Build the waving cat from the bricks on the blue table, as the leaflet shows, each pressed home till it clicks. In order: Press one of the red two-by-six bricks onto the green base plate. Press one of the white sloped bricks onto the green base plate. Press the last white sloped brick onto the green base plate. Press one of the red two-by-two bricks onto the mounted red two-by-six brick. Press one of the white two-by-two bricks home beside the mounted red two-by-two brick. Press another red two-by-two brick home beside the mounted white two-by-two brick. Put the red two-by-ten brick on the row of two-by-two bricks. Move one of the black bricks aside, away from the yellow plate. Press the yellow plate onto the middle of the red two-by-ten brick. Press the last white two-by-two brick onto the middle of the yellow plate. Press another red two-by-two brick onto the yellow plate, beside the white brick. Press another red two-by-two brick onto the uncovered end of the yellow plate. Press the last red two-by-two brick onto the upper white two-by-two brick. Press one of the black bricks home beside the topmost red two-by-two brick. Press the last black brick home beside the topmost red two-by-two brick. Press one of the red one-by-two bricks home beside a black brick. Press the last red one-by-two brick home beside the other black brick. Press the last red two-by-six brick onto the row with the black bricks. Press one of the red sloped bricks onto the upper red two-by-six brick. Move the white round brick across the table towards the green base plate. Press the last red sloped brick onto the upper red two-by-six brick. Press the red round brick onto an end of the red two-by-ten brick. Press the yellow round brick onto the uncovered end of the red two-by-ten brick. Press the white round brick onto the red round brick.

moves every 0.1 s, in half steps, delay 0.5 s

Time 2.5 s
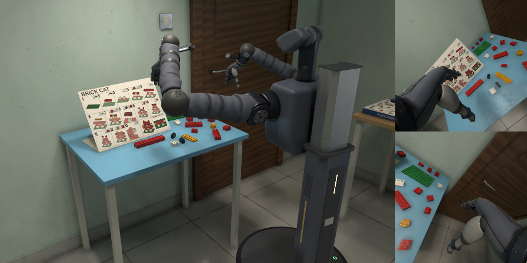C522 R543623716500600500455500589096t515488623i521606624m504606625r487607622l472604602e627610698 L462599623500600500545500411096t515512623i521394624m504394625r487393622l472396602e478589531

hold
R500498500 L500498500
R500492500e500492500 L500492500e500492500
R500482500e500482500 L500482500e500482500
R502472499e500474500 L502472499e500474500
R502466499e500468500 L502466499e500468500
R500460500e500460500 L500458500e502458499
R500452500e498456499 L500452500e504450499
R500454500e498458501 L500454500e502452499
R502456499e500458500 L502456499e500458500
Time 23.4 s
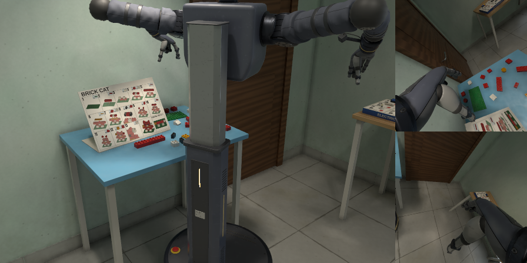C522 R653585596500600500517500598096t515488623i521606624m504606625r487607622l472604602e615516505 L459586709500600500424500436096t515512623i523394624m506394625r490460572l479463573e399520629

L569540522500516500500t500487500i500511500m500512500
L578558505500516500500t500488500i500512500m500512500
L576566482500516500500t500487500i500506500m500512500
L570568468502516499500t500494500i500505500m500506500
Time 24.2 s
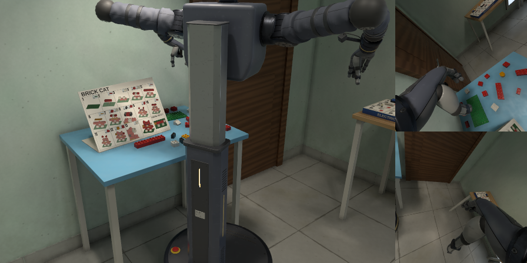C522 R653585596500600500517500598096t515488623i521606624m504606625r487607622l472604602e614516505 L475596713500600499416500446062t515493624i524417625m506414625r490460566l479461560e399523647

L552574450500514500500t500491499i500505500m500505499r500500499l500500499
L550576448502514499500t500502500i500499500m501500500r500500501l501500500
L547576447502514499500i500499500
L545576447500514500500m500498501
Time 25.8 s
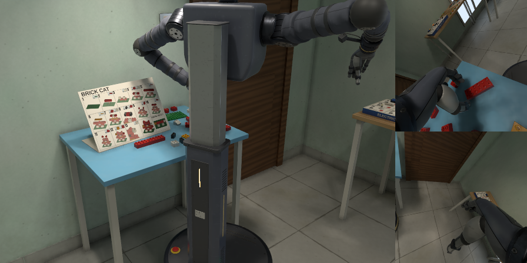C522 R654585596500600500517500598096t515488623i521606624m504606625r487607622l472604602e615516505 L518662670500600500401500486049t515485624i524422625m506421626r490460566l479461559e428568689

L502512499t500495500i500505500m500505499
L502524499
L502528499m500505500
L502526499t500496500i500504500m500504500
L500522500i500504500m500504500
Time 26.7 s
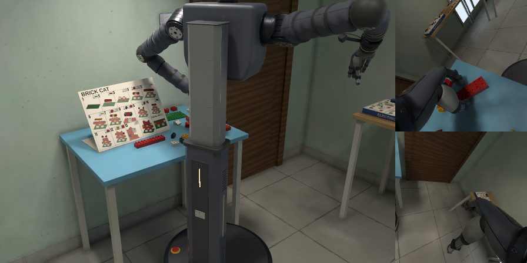C522 R654585596500600500517500598096t515488623i521606624m504606625r487607622l472604602e615516505 L519670669500600500401500487040t515481624i524426625m506426625r490460566l479461559e432576687

L500496500t500501500i500499500m500505500
L498472501498498501500t500496499i500502499m500501499r500500499
L495450504498494501500t501486497i499506498m500504498r500500497l500500498
L482456518500482500500t502477494i499510497m500507496l500500497
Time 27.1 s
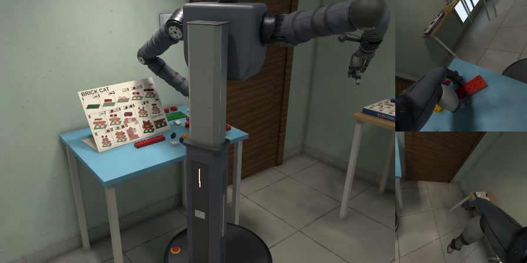C522 R654585596500600500517500598096t515488623i521606624m504606625r487607622l472604602e615516505 L519673669500600500401500486032t515478624i524431625m506431625r490460566l479461559e433578686

L468474534500470500500t502478494i498510498m500509497r500500497
L460488541500464500500i498511497m500510496r500500497l501500497
L456494544500464500500r500500497
L458496543500464500500t501479494r500500497l501499498
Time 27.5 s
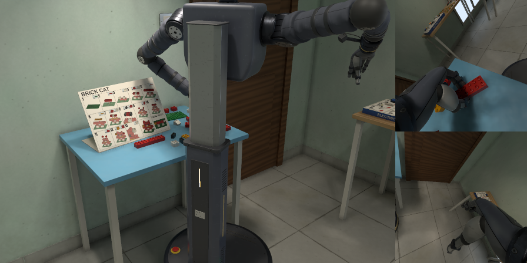C522 R654585596500600500517500598096t515488623i521606624m504606625r487607622l472604602e615516505 L519671669500600500401500486030t515478624i524433625m506434625r490460566l479461559e433576687

L459498545502462499500i499511497r500500497l500500498e480480489
L458500543502462499500
L458500543500464500500t502479494r500499497l500500498
L458500543500464500500
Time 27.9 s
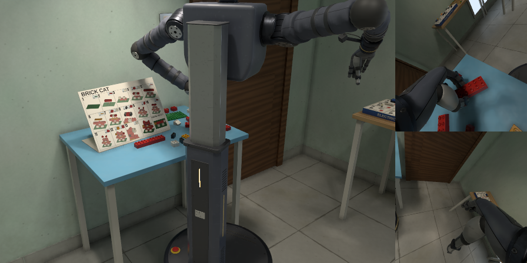C522 R654585596500600500517500598096t515488623i521606624m504606625r487607622l472604602e615516505 L513664675500600500406499467027t516475624i523433625m506433625r490460563l479461556e425571684

L458498543500464500500
L458498543500464500500m499510497r499499499l500499499
L458500543501464502500
L458500543501462502500
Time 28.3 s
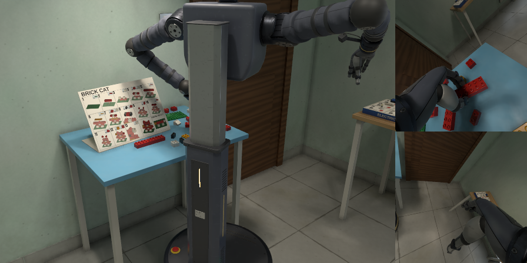C522 R654585596500600500517500598096t515488623i521606624m504606625r487607622l472604602e615516505 L504664684500600500419500442026t515475624i523434625m507433625r490460559l479461553e420566681

L458500543500462500500r500499499l500499499
L458498541500464500500
L458498543500464500500
L456500544500464500500
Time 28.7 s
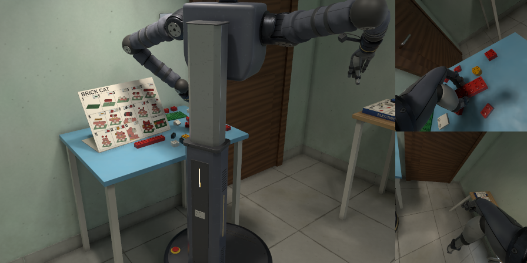C522 R653585596500600500517500598096t515488623i521606624m504606625r487607622l472604602e615516505 L495663694501600500437500422026t515475624i524434625m506434625r490459557l479460552e417563679

L458500543501464502500
L458498541501464502500
L460498543500464500500
L458500543500462500500
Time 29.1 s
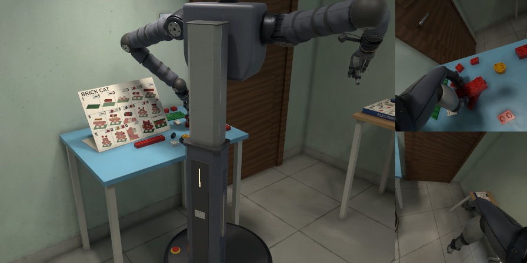C522 R654585596500600500517500598096t515488623i521606624m504606625r487607622l472604602e615516505 L486663703500600500461500408026t515475624i524434625m506434625r490458556l478459551e416561678

L458500543500462500500
L458498543500464500500
L458498543501464502500e505498509
L458500543501464502500e507500510
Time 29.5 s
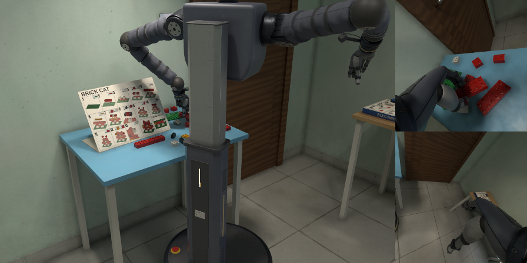C522 R654585596500600500517500598096t515488623i521606624m504606625r487607622l472604602e615516505 L476663713500600500488500401026t515475624i524434625m506434625r490458556l478459551e415559678

L458500543500464500500
L460502543500464500500
L462504540501466502500
L465512537500478500500
